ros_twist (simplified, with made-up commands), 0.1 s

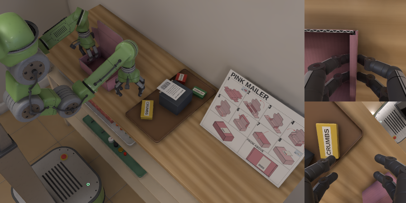R 455 -223 966, 0 0 -100, -71 71 0, 71, tips 18 -43 146, 18 44 147, -18 44 147, -18 -43 147. L 490 142 896, 0 -5 -100, 0 100 -5, 3, tips 18 8 142, 18 -11 143, -18 -11 143, -18 8 142. Base. Camera -114 -960 2110, 42 44 -80, 72 -69 0

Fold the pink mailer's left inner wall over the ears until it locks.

right_twist: {linear: {x: 0.000, y: 0.000, z: 0.000}, angular: {x: 0.00, y: 0.00, z: 0.00}}
right_gripper: {position: 0.071}
right_thumb: {thumb_x: 0.000, thumb_y: 0.000, thumb_z: 0.000}
right_index: {index_x: 0.000, index_y: 0.000, index_z: 0.000}
right_middle: {middle_x: 0.000, middle_y: 0.000, middle_z: 0.000}
right_ring: {ring_x: 0.000, ring_y: 0.000, ring_z: 0.000}
left_twist: {linear: {x: 0.000, y: 0.000, z: 0.000}, angular: {x: 0.00, y: 0.00, z: 0.00}}
left_gripper: {position: 0.000}
left_thumb: {thumb_x: 0.000, thumb_y: 0.000, thumb_z: 0.000}
left_index: {index_x: 0.000, index_y: 0.000, index_z: 0.000}
left_middle: {middle_x: 0.000, middle_y: 0.000, middle_z: 0.000}
left_ring: {ring_x: 0.000, ring_y: 0.000, ring_z: 0.000}
cmd_vel: {linear: {x: 0.075, y: -0.201}, angular: {z: 0.00}}
